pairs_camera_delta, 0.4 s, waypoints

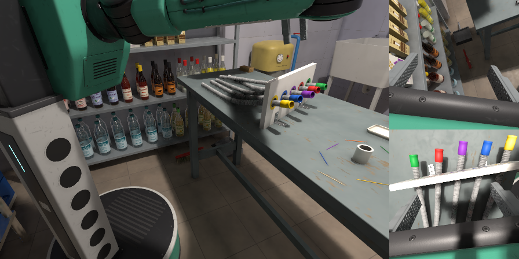R 338 -305 678, 21 93 31, -74 35 -57, 110. L -462 -670 1057, 69 41 60, 4 80 -59, 110. Camera 1148, -3 -87 -50

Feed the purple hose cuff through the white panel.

done
